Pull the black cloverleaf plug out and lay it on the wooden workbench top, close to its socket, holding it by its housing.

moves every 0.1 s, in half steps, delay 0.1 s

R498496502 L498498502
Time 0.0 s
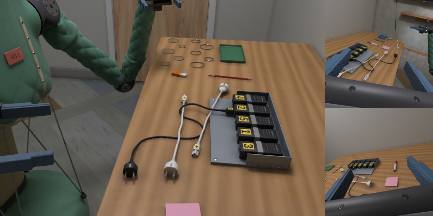C531 R462574360595507531530509405110e352680362 L506574554524507403403504476110e455687634

hold
R502496506
R506498508500498500500
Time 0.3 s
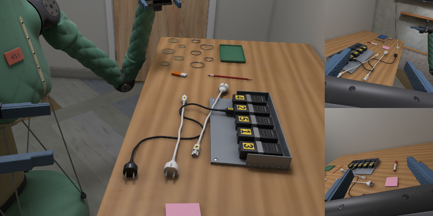C531 R462574360595507531530509405110e352679362 L505574554524507403403504476110e455687634

R511498512502498502500
R515498513502498502500e518498499
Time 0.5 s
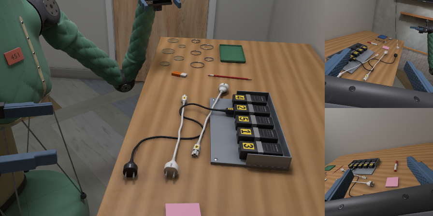C531 R463574360595507532531509405110e353679362 L505574554524507403403504476110e455687634

R521498519502496502500e526500501
R527498523504494502500e528498499
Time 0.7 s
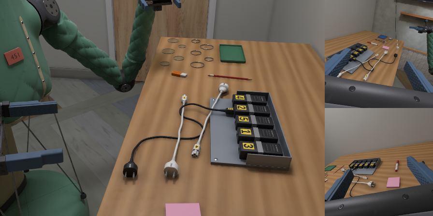C531 R465574362594508532532510406110e354679362 L505574554524507403403504476110e455687634

R531498525504494504500e530496497
R533500529504494504500e534494496
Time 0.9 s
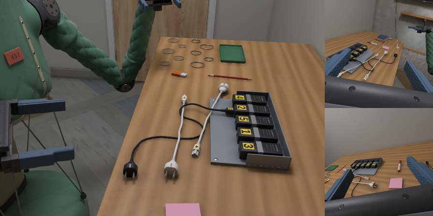C531 R469575364593508535534512407110e357679362 L505574553524507403403504476110e455687634

R538500534504492504500e536494496
R542498538506492506500e542492496
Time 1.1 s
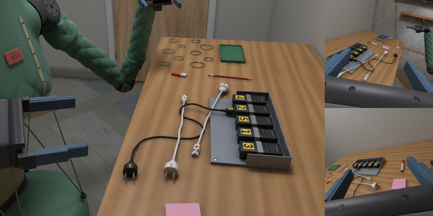C531 R473575367592509537536514408110e360678361 L505574553524507403403504476110e455687634

R546498542506492508500e546490498
R548498548504490508500e548488498
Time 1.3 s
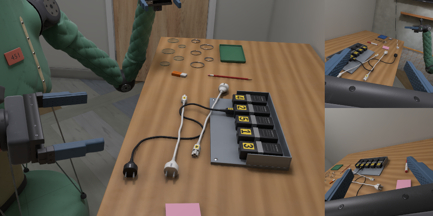C531 R478575371591510540538518409110e364678361 L505574554524507403403504476110e456687634

R550498554504490508500e550488498
R553498560504490508500e554486498
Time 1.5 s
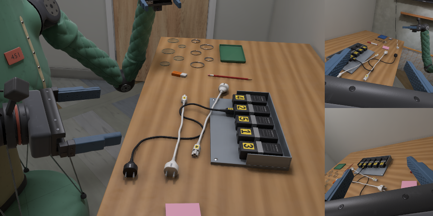C531 R484575376589512544541520411110e369676360 L505574553524507403403504476110e455687634

R553498562504490508500e556484498
R555498564504490510500e558482497
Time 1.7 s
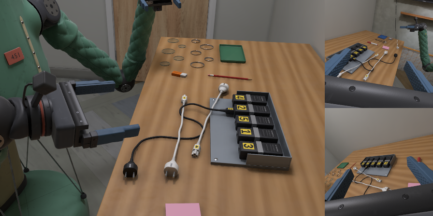C531 R490575383587514548544523413110e375675360 L505574554524507403403504476110e455687634

R555498570502488510500e560478497
R555498578503488512500e562474499
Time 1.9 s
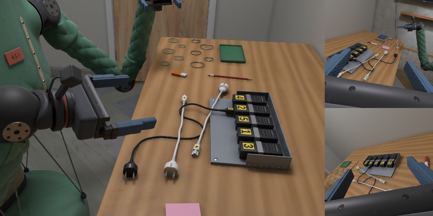C531 R496576390584517551546527415110e381673359 L505574554524507403403504476110e456687634

R556498582501490512500e564472499
R554500582501490512500e564470499
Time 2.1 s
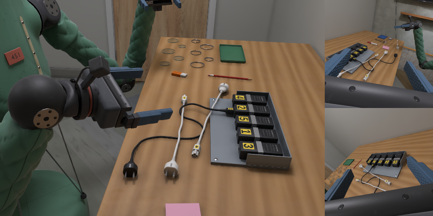C531 R503576398581520555549529418110e388669359 L506574554524507403403504476110e455687634

R552500586499490514500e566466499
R550502588499490514500e564462501
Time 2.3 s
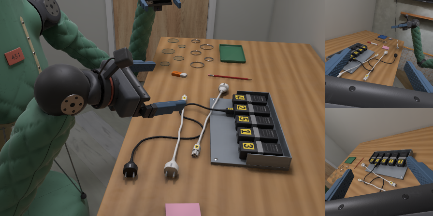C531 R509577407578524558550532420110e394666359 L505574554524507403403504476110e456687634

R546502588497490514500e562462501
R544506588495492514500e562460501
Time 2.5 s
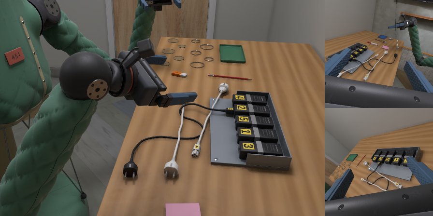C531 R515577417574529561551534421110e401662358 L506574554524507403403504476110e455687634

R542508590495492514500e562454501
R538510588493494514500e560452503
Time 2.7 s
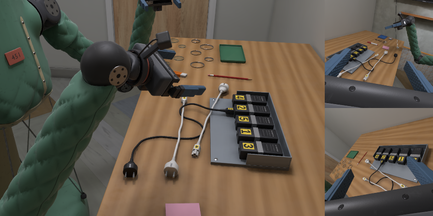C531 R520578426570534562552535422110e408657358 L506574554524507403403504476110e456687634

R536512586493496514500e558450505
R534514585491496514500e556448504
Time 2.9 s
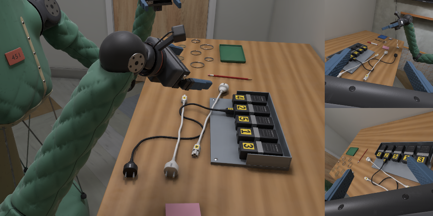C531 R524580436567540563551536422110e414652358 L506574554524507403403504476110e456687634

R530518581489496515500e554446504
R527522577489498515500e552444506
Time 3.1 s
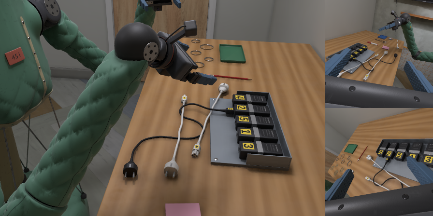C531 R528582445563546562551536422110e420646358 L506575554524507403403504476110e455687634

R525524569489500515500e546444506
R523526565487500515500e546442506
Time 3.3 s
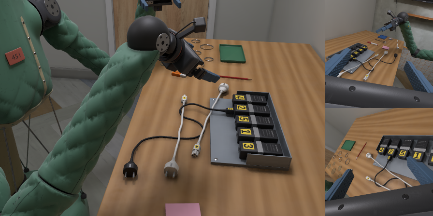C531 R532585453560552560549536420110e425639358 L506574554524507403403504476110e456687634

R521528559485502513500e542440504
R518530551485504513500e538442504
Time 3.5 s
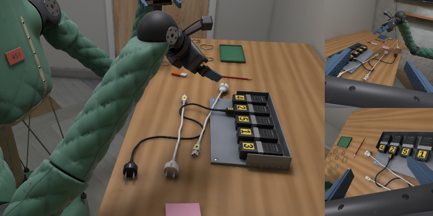C531 R535588460557559557547534418110e430633359 L506575554524507403403504476110e455687634

R516530543486504511500e534444506
R516530537486504511500e532448509
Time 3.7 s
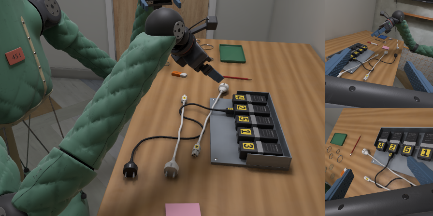C531 R537592466555564553544531416110e434626359 L506575554524507403403504476110e456687634

R515532531484506511500e530442507
R515532523484508509500e526440505
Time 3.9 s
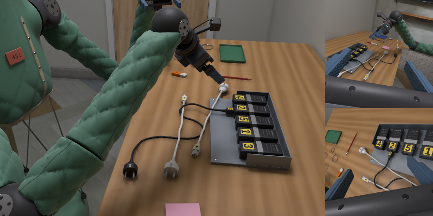C531 R539596470553569548541529413110e437620359 L506574554524507403403504476110e455687634

R513530517484508507500e524446507
R513528511484508507500e525450511
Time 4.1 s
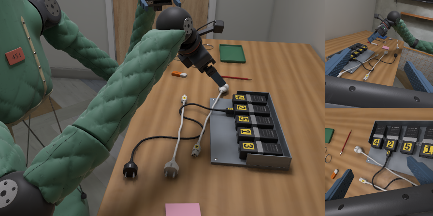C531 R541600472553574542537525411110e440613359 L506575554524507403403504476110e455687634

R512528507484508507500e523450511
R510528502486508507500e518452509
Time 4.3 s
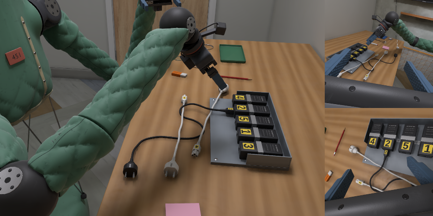C531 R543603473552578536534520408110e442607360 L506574554524507403403504476110e456687634

R508524498486508505500e512456503
R510522494488508503500e510458504
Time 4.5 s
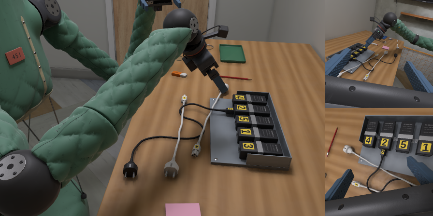C531 R544607473551581530531516406110e444601360 L506575554524507403403504476110e455687634

R510520490488508503500e510460506
R507518488488508505500e512466509
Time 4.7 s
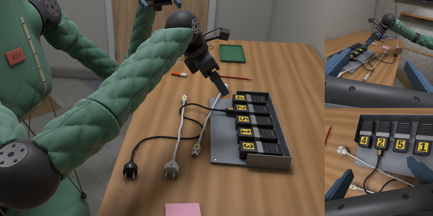C531 R545609473551582525528512405110e445596361 L506575554524507403403504476110e456687634

R505516488490508502500e508470506
R505514486490508502500e508474506 Le498502496
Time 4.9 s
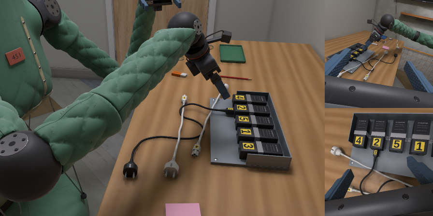C531 R547611472550584520525508404110e446591361 L506574554524507403403504476110e456687634

R505512486492508502500e510474508
R503506488494506500500e504478504
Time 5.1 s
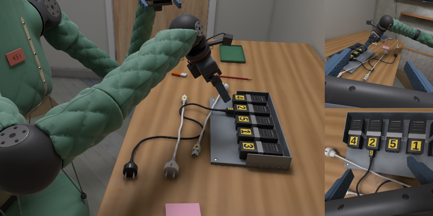C531 R547613470550585516522505403110e446588361 L506574554524507403403504476110e456687634

R503508488494504500500e504486504
R503504488494504500500e504488504
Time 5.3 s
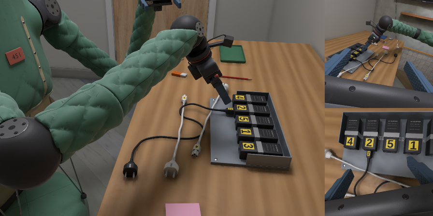C531 R548614469550585513520503402110e446585361 L506575554524507403403504476110e455687634

R502504492e504492504
R500500494498502500500
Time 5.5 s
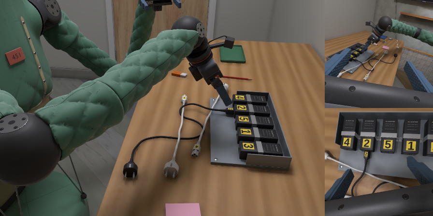C531 R549616468550586510519501402110e446583362 L506575554524507403403504476110e455687634

R498498496498502500500
hold
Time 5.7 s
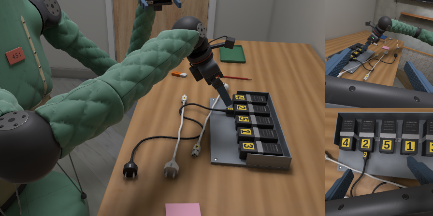C531 R549616468550586509518500402110e446582362 L506574554524507403403504476110e455686634

hold
hold
hold
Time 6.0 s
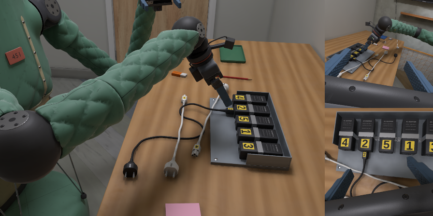C531 R549616468550586509518500402110e447582362 L506575554524507403403504476110e455687634

R498496498
R496494498
hold
R496496498
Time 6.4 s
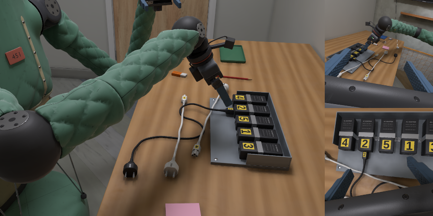C531 R549616467550586509518500402110e446582362 L506575554524507403403504476110e455687634

hold
hold
R500502504500504500460
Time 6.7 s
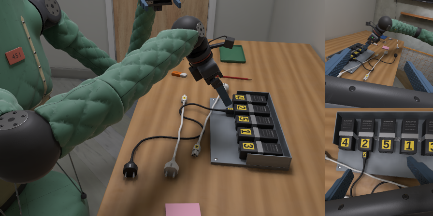C531 R548615467550586509518500402110e446582362 L506575554524507403403504476110e455687634

R505508512500508500460
R513520523500514500460
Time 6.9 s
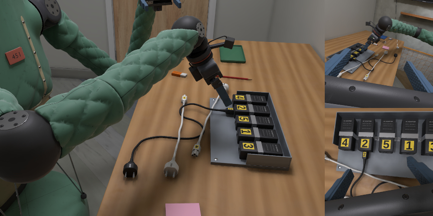C531 R549616468550586508516500401110e447582362 L506574554524507403403504476110e455687634

R520530535500520500460
R522538543500526500460
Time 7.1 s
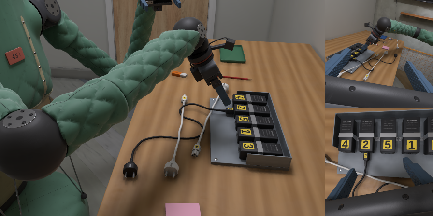C531 R550618470551586506512500401084e450583365 L505574554524507403403504476110e455687634

R522538541500528498500
R517534531500522498500
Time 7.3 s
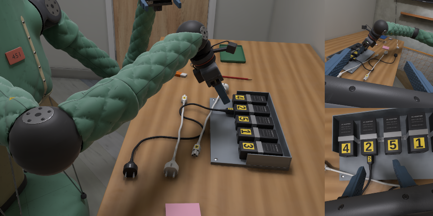C531 R553622475551586501502500400045e455584370 L506575554524507403403504476110e455687634

R511528520500516500500 L496496498
R510526510500510500500
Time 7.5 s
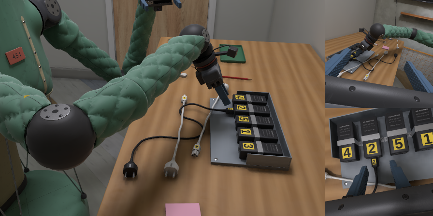C531 R555627479551586497493500400044e459586375 L506575554524507403403504476110e455687634

R510528510e515514519
R508530506
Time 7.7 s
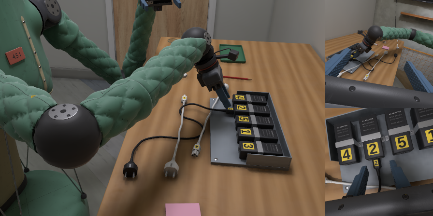C531 R557630480550586494489500401044e460588377 L506575554524507403403504476110e455686634

R508528502
R506524500
